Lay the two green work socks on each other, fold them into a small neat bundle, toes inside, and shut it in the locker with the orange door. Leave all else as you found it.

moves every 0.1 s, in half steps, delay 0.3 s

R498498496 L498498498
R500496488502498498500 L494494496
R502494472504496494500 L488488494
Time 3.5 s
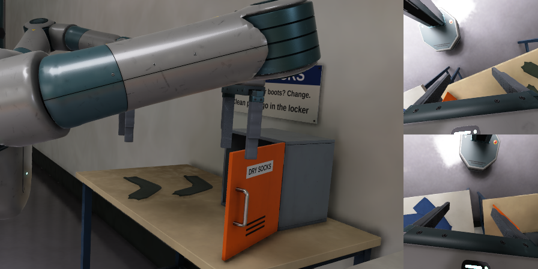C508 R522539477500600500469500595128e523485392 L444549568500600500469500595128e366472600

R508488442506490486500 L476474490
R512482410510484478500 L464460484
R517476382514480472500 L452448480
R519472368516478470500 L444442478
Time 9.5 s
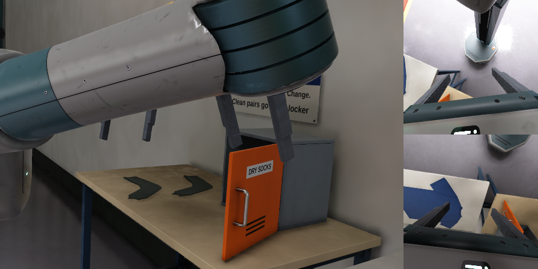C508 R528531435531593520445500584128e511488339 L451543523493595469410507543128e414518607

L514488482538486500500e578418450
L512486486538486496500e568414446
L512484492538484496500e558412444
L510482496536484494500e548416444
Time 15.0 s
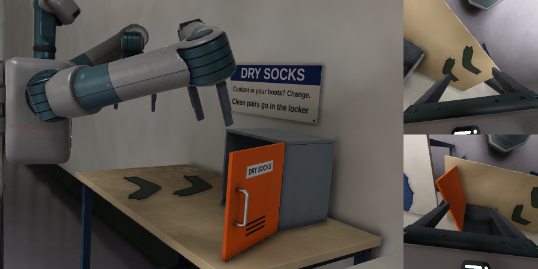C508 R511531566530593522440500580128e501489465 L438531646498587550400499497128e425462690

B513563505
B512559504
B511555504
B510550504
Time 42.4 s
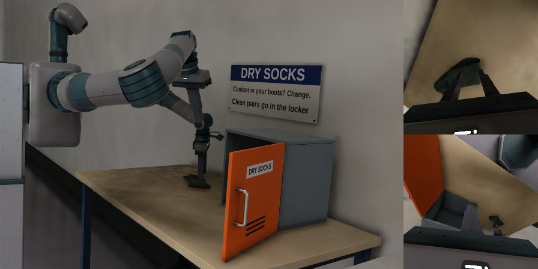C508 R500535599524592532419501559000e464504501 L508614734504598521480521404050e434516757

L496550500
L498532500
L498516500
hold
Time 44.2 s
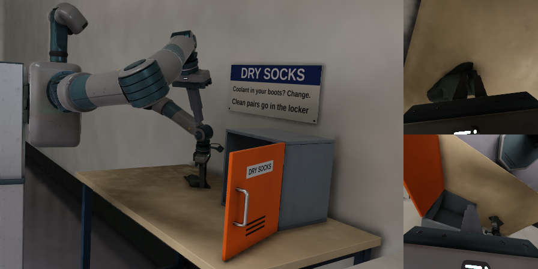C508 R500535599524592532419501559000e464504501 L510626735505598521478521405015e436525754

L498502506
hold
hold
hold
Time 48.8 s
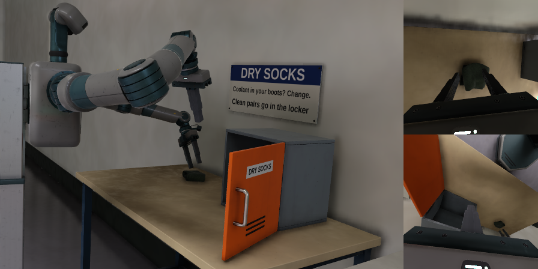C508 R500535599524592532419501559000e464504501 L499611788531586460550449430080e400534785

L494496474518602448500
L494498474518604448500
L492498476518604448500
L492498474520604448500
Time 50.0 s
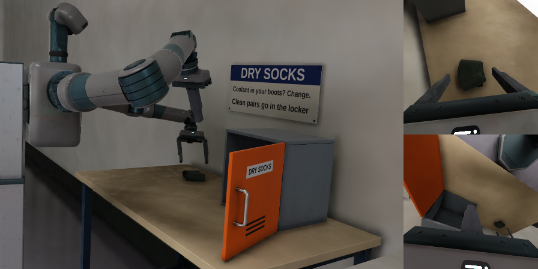C508 R500535599524592532419501559000e464504501 L497607779514581442404498474128e417537772

hold
hold
L494498498
hold
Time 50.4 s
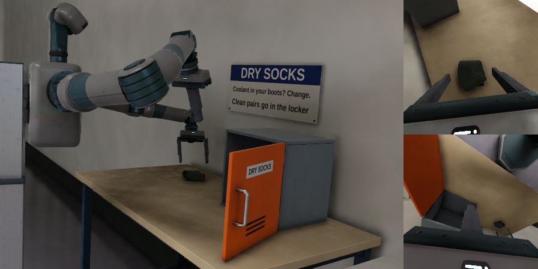C508 R500535599524592532419501559000e464504501 L497606779513581443402500479128e418537771

hold
hold
hold
L494498498
L490498502 B500500498
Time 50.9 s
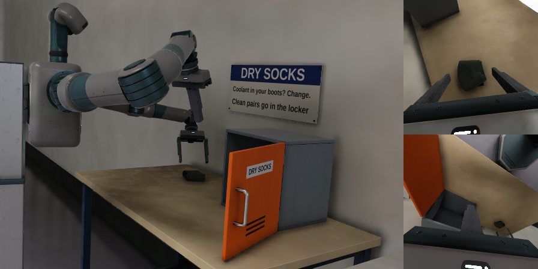C508 R500535599524592532419501559000e464504501 L497606779513581443402500478128e417537772

L484496506500498500500 B500500495
L480496512 B500500493
L474496518500496500500 B500500491
L468498524500494498500 B500500489
L464498528500494498500 B500500486
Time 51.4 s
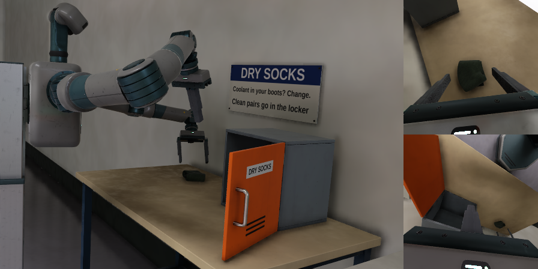C508 R500535599525592532420501559000e463504501 L497607778512581443402500479128e417537772

L458498534500492500500 B500500484
L454498538498492500500e460496530 B500500482
L450498542500490500500 B500500481
L446498544500490500500 B500500480
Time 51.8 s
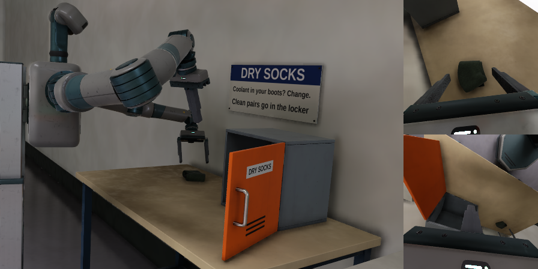C508 R499535594526592531421501562000e459504497 L497606778513581443402500479128e415538776

L444498548500490500500 B500500478
L440498550498490500500 B500500477
L438498552498490500500 B500500476
L436498554500488500500 B500500476
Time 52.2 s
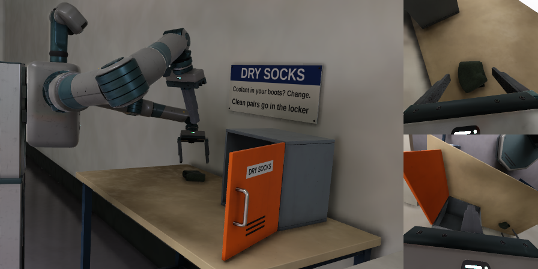C508 R497535586527592530425501566000e452504492 L498606778512581443402500479128e413537780

L436498556500488500500 B500500475
L436498558500488500500 B500500475
L436496556500488500500 B500500475
L436496556500488500500 B500500475
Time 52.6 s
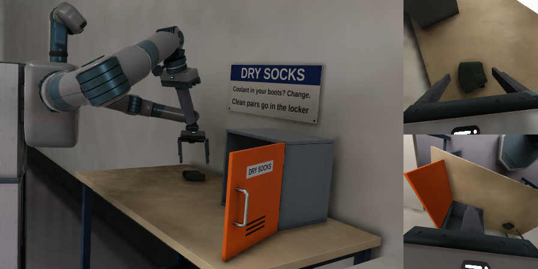C508 R494535577529592528430501571000e442504486 L498606777512581442402500480128e412537784

L438496554500490500500 B500500476
L440498552500490500500 B500500476
L442498550500490500500 B500500477
L446498548500490500500 B500500479
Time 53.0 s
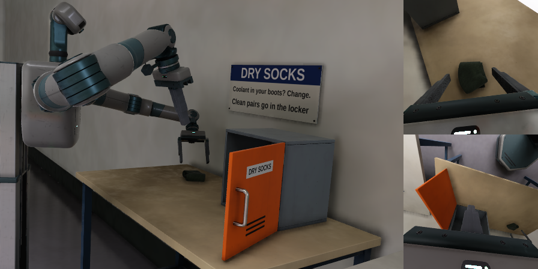C508 R489535567531592526435501576000e431504480 L498606777512581443402500479128e411536787

L448498546500490500500 B500500481
L452498544500490500500 B500500482
L456498538500492500500 B500500483
L462498534500494500500 B500500485
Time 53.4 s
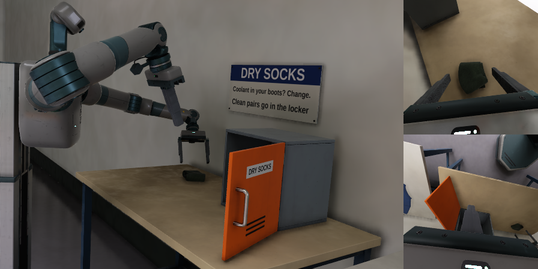C508 R485535559533592524440501580000e421504475 L498606777512581443402500480128e411535788

L466498528500494500500 B500500487
L472498524 B500500489
L476498518500496500500 B500500492
L482498514 B500500495
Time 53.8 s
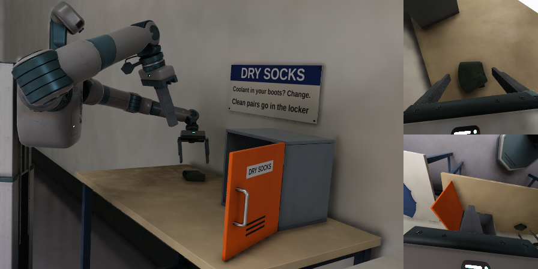C508 R481535553534592522444501583000e414504472 L498606777512581443402500480128e410534789

L488498508500498500500 B500500497
L494498504
hold
R498498498
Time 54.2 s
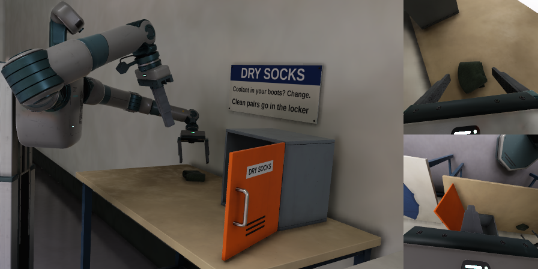C508 R479535549534592521446501584000e410504471 L498606777512581443402500480128e410534790

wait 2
L500520498500498500500
L502542496500496500500
L504558492
L504558488500496500500
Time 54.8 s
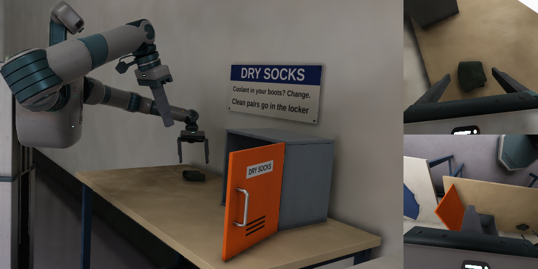C508 R479535549534592521446501584000e409504471 L498606778512581443402500479128e410533790

L502554486
L502550484
L500548484
L502544484
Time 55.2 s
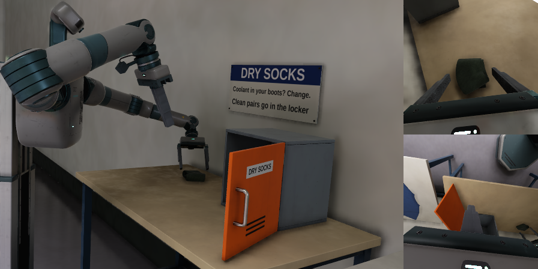C508 R479535549534592521446501584000e409504471 L498616776513581443403500477128e412537789

L500532490
hold
hold
hold
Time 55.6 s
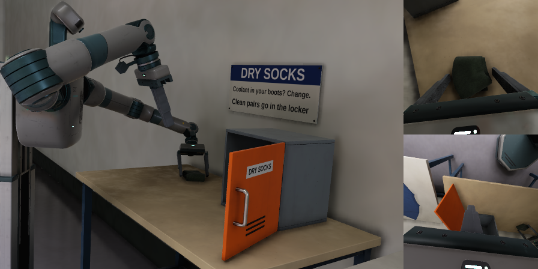C508 R479535549534592521446501584000e409504471 L499624774513581443403500477128e413541787

hold
L498498498
hold
L498502496
L498504494
L500506492
L500504494500500500460
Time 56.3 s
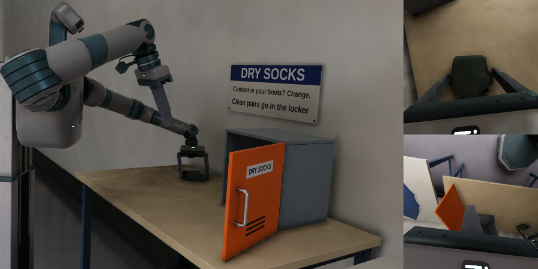C508 R479535549534592521446501584000e409504471 L499626773513581443403500477128e414542787

L500504494500500500460
L498504496500500500460
L498504496500500500490
L498504496500500500490
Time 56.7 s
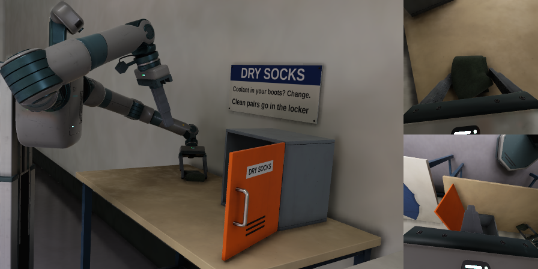C508 R479534549534592521446501584000e410504471 L499626773514581443403500477095e414543786

L498504498500500500490
L496504496500500500490
L498504498500500500490
L498504498500500500490
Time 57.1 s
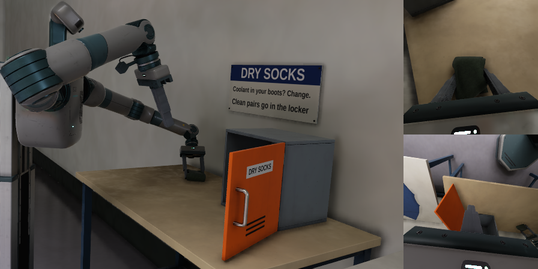C508 R479535549534592521446501584000e410504471 L499626773514581443403500477068e414543786

L498504498500500500490
L498506498500500500490
L498504498500500500490
L498504498500500500490
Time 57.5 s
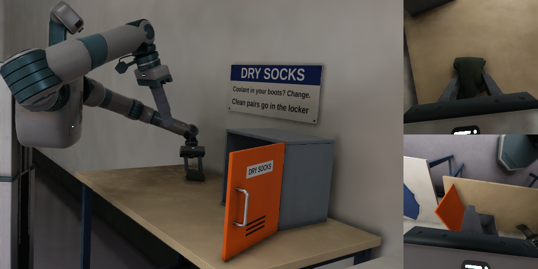C508 R479535549534592521446501584000e410504471 L499626773514581443403500477049e414543786

L498504496500500500490
L498506496500500500490
L498504498500500500490
L498504498500500500490
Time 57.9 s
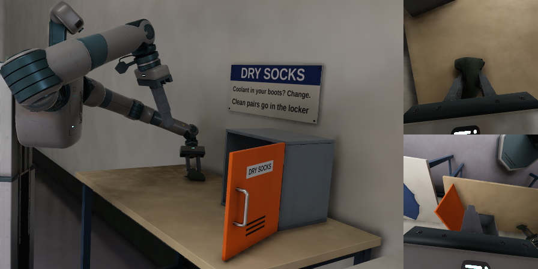C508 R479535549534592521446501584000e410504471 L499626773514581443403500477032e414543786

L498504498500500500490
L498504498500500500490
L500504498500500500491
L500506498500500500491
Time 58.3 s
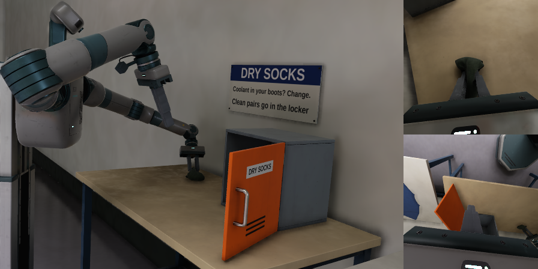C508 R479535549534592521446501584000e410504471 L499626773514581443403500477018e414543786

L500504498500500500492
L498504498500500500492
L498504498502500500492
hold
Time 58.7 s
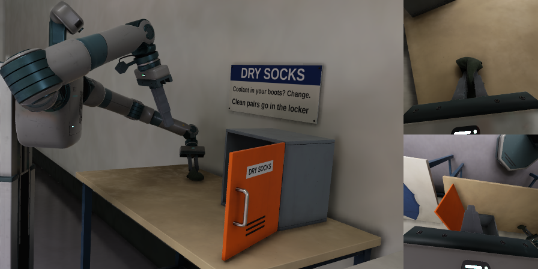C508 R479535549534592521446501584000e410504471 L499626773514581443403500477016e414543786

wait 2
L498490500
L498478500
L498452504
L496430500
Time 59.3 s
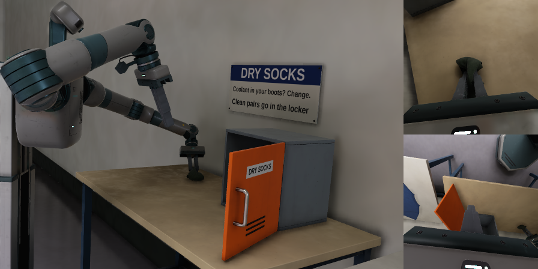C508 R479535549534592521446501584000e410504471 L499626773514581443403500477016e414543786

L496422480498492498500
L494432448498484498500
L492454410498472498500
L491468382498464498500
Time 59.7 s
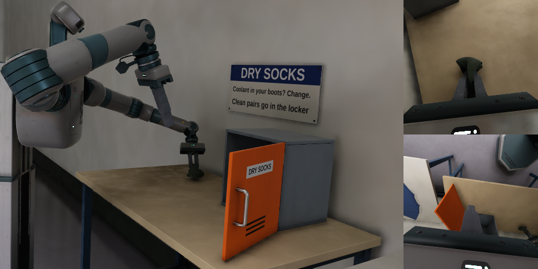C508 R479535549534592521446501584000e409504471 L499621773514581443403500477016e412540788

L489478366498458498500
L487480360496456498500
L487482362496458498500
L487482364496458498500
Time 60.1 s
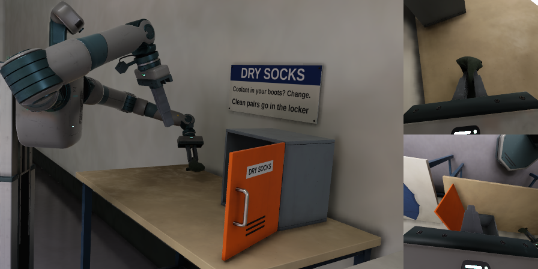C508 R479534549534592521446501584000e409504471 L498612761522581446407501464016e402534793

R498500500 L489484372496460498500
L489484378496460498500e516500496
L489484382496462498500e530512490
L489482382498462498500e540526486
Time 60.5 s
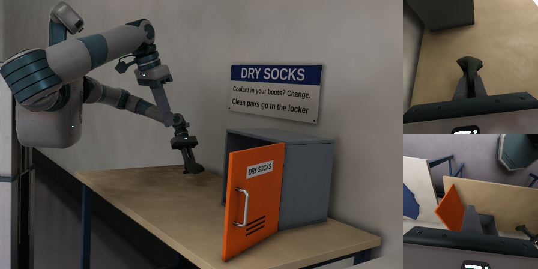C508 R479535549534592521446501584000e410504471 L496609738535581453419501442015e395531795

L489484380498462498500e556544476
L489484376498458498500e574556466
L493484372498456498500e598568450
L497482370498454496500e618580431
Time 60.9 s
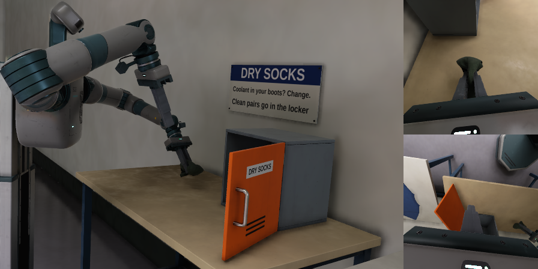C508 R479535549534592521446501584000e410504471 L494607717545580461433501426015e398532794

L503484370498454496500
L511484372498454496500
L519488374498454498500
L527492378498454498500e643582341
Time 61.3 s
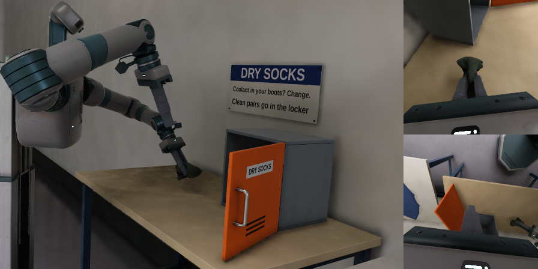C508 R479535549534592521446501584000e410504471 L493604696554579472452502412015e413543787

L535496380500454498500e635570327
L545498382500454498500e625546321
L551502382500456498500e619510323
L561502384500456498500e615470329
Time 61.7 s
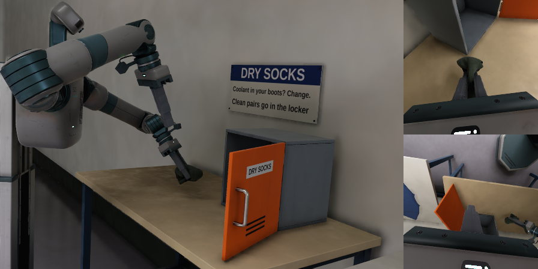C508 R479535549534592521446501584000e410504471 L495603674561578486477501403015e437558765

L565504388500456498500e609436333
L569504390498456498500e595422332
L571504392498456498500e579416332
L569504392498458498500e561414332
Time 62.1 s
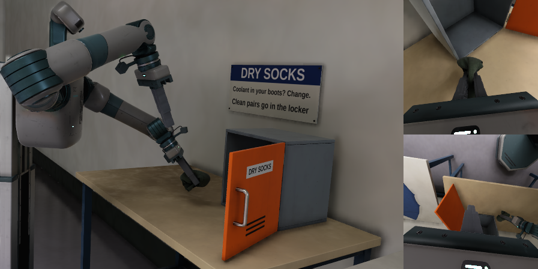C508 R479535549534592521446501584000e410504471 L504603653563578503503501400015e458562735

L562502402498462498500e545416338
L548500424498470498500e527430372
L532500450498480498500e514448410
L514498476
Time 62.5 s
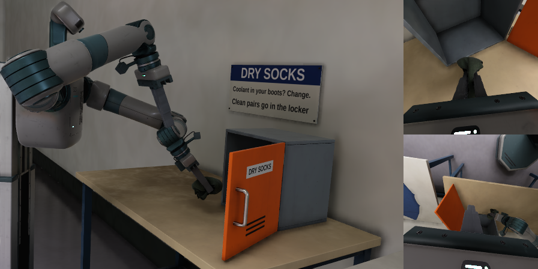C508 R479535549534592521446501584000e410504471 L516604634561577519528501404015e472548706

L504498492498496500500
hold
hold
hold
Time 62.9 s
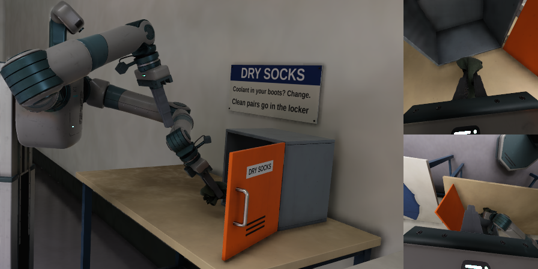C508 R479535549534592521446501584000e410504471 L523605623559576527541501409015e476538688

hold
hold
L498500504
L500500506
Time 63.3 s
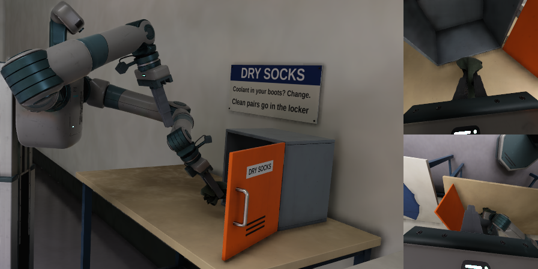C508 R479535549534592521446501584000e410504471 L524605623558577527541500409015e476538688

hold
hold
hold
R512498498500504500500 L510500508502498496500
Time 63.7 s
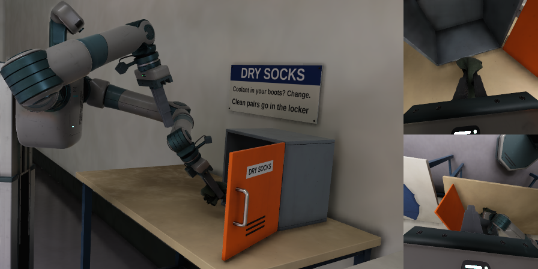C508 R479535549534592521446501584000e410504471 L524605623558577527541500409015e476538688

R532498494500508502500 L526504518502498494500
R566500488498516504500 L556512534504496488500
R594502482498522506500 L582518548506496484500
R616502477498528506500 L602522558510496480500
R626502473498530506500e578484540 L608524563510496478500
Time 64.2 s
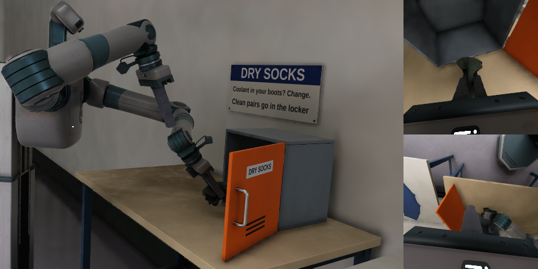C508 R481535548535592520448501585000e411504471 L526605624560575528541500409015e476538688

R630502471498532506500e580482544 L606520561508496480500
R630500471496532506500e582478550 L600516558506496482500
R630500473496532506500 L594510552
R630500473496532506500 L588506548
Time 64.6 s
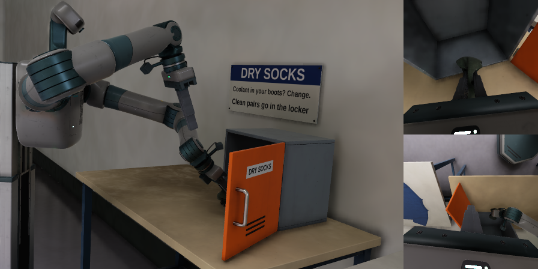C508 R499536544533593515460499592000e422502476 L541609632566568532543501410015e475540690

R630500473496532504500 L584504546
R626502473496532504500 L580504544500500498500
R610514477498528504500 L576506542
R588530482498524502500 L570508536
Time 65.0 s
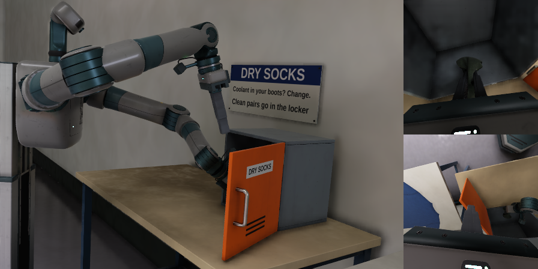C508 R522536539530595508478499598000e436499485 L558612641570562535545500411015e475542690

R552554490 L552518528
R522574496 L534526518
R500586500498502498500 L518536512
R494584504 L512536508500500500540e490520462
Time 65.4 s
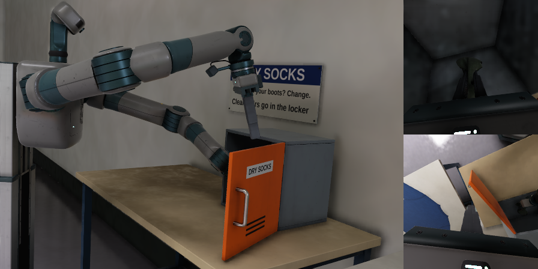C508 R541539534527596502495499600000e449498497 L572614648570562535545500410015e475543688

R494568506 L506526506500500500540e492512470
R494548506 L502510506500500498540e498502480
R496524504 L498498504500500500540e498502490
R496508502 L496492502500500500540e500500490
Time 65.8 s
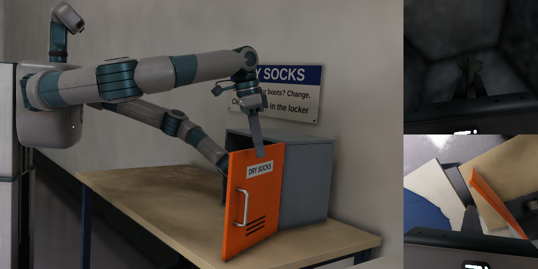C508 R544553534527596501498500600000e450504496 L577620651571562535544500410031e473547683

L498488502500500500527
L496490500
L496492500
hold
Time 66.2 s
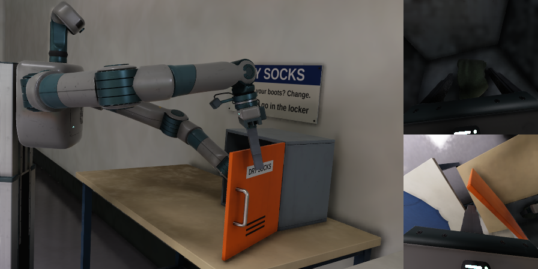C508 R544559534528596500498500600000e450507495 L578621651571561535544500410111e473546682

hold
hold
hold
hold
